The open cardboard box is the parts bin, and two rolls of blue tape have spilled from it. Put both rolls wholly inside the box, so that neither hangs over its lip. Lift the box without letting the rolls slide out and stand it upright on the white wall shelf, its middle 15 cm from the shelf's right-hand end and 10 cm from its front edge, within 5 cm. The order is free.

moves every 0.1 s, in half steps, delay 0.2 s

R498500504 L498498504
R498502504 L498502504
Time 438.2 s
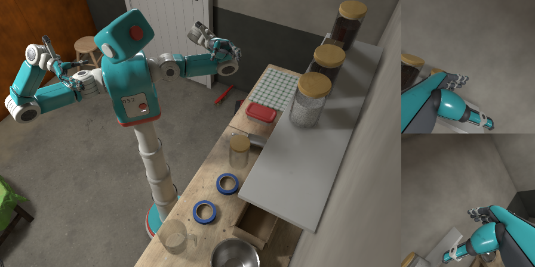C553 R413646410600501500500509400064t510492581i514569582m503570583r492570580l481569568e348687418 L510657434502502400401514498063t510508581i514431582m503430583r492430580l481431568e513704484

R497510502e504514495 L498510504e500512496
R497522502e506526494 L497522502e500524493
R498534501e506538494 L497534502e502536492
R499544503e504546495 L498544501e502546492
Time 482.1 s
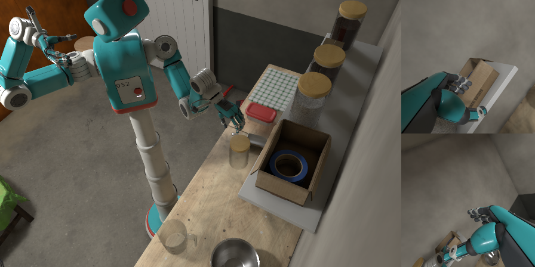C553 R412625410600501500499509400064t510492581i514569582m503570583r492570580l481569568e351666415 L513692395522594474428533561038t510493582i514445583m503445582r491445581l482443572e482712437

hold
hold
hold
hold
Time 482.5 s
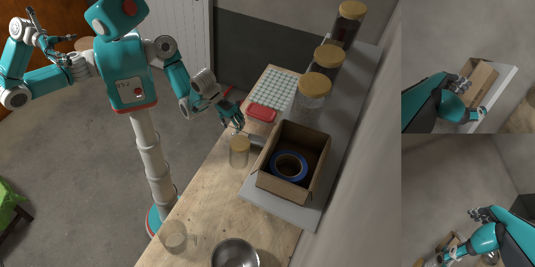C553 R412625410600501500499509400064t510492581i514569582m503570583r492570580l481569568e351666415 L513692395522594474428533561038t510493582i514445583m503445582r491445581l482443572e482712437

done
